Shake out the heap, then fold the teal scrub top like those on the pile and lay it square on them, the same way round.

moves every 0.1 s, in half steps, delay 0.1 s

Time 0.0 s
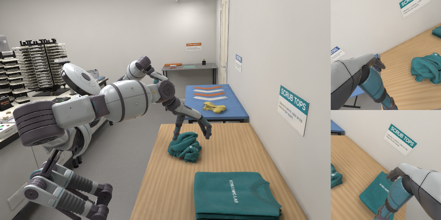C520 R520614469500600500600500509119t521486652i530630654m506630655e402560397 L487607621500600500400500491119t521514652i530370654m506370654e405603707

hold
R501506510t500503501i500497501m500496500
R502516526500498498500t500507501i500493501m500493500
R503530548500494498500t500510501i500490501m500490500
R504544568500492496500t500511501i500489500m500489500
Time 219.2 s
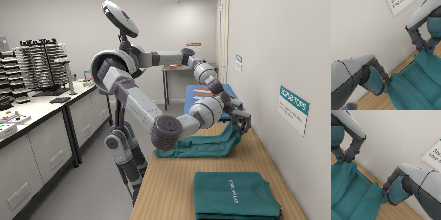C520 R602648544511599501599489509000t522547653i530564655m504557653e493602454 L608648593510599497405510531000t521454653i530436655m504442653e539556703

R446456505500500494500 L443458506498500494500e480486533
R460474505 L458474505
R480488503 L478488503500500500500
R496496502502500500500
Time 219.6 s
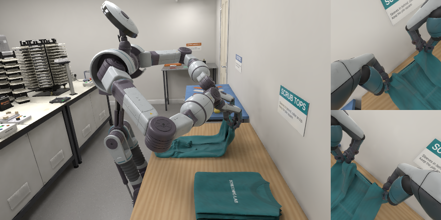C520 R591640545515599502598485509000t521547653i530564655m504557653e488601449 L597641594514599496406514531000t521454653i530436655m504442653e535554710

hold
hold
hold
hold
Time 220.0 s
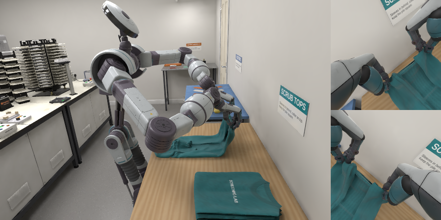C520 R592640545515599502598485509000t521547653i530564655m504557653e487601448 L597641594513599495406514531000t521454653i530436655m504442653e534553711

L500500500
R500498500 L502498500
hold
hold
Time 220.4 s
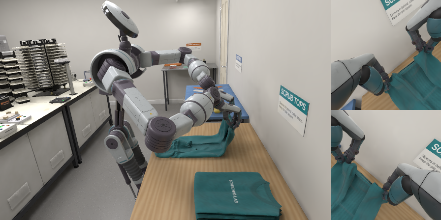C520 R591640545515599502598485509000t521547653i530564655m504557653e487601448 L597640594513599495406514531000t521454653i530436655m504442653e534553711

hold
R500500500
B498500500
B490500500
B477500500
B462499499
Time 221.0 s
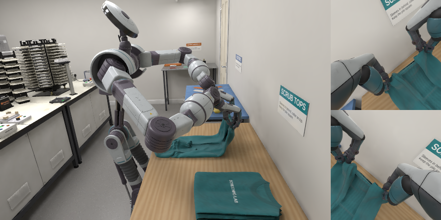C520 R591640545515599502599485509000t521547653i530564655m504557653e486601449 L596641594513599495406514531000t521454653i530436655m504442653e533553711

B450499499
B441499499
B435499500
R500500500 B432499499
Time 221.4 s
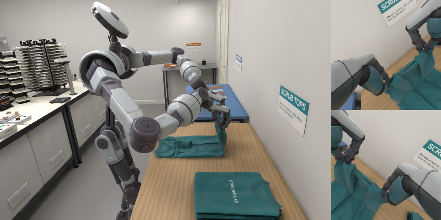C520 R572640546515599502599485508000t521547653i530564655m504557653e468601450 L578640595513599495406514531000t521454653i530436655m504442653e515553712

B433499499
B436499499
B442499500
B451499499
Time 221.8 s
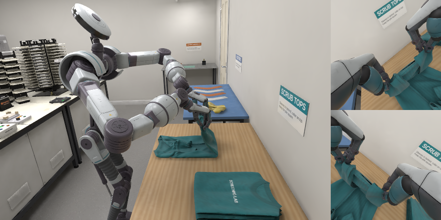C520 R545640548515599502599485508000t521547653i530564655m504557653e440601453 L550640598513599495406514531000t521454653i530436655m504442653e489553715

B463500499
B476500500
hold
hold
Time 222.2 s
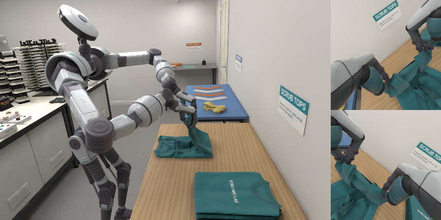C520 R528639550515599502598484508000t521547653i530564655m504557653e424601454 L533639599514599495406515531000t521454653i530436655m504442653e472553716

hold
hold
hold
hold
